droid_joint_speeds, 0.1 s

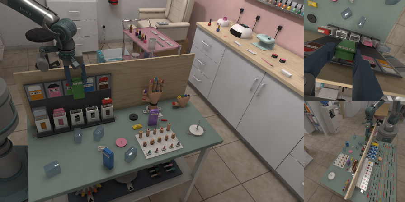R joints 44 22 94 2 65 -124, 427 -365 287, 1 4 -100, -98 19 0, 49. Torso joints 157. Base. Camera 214 -1207 878, 50 59 -63, 82 -57 12

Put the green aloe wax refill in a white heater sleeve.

[0.09, 0.11, 0.39, 0.01, -0.49, -0.12, 0.52, 0.000, 0.000, 0.000, 0.00]
